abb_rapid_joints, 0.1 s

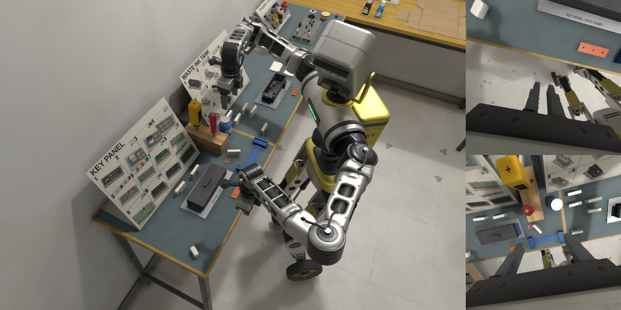R joints 104 53 -81 118 -73 103 -77, 362 -196 1130, 1 0 -100, -58 -82 0, 80. L joints 98 55 -106 123 89 -80 32, 360 200 972, -1 0 -100, -59 -81 0, 15. Torso joints 460. Base. Camera 519 721 1960, -12 -61 -78, -99 16 2
T_ROB_R: MoveAbsJ [104.1,52.8,-80.9,117.9,-72.9,103.4,-76.8], vmax, fine, tool0;
T_ROB_R: g_MoveTo 79.9;
T_ROB_L: MoveAbsJ [97.8,54.8,-106.1,123.2,88.8,-79.6,32.0], vmax, fine, tool0;
T_ROB_L: g_MoveTo 15.1;
Set_torso [460.3];
Set_base [0.0,0.0,0.0];

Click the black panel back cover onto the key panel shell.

T_ROB_R: MoveAbsJ [104.3,53.3,-80.7,118.0,-72.4,104.0,-77.1], vmax, fine, tool0;
Set_base [0.1,-0.1,0.0];
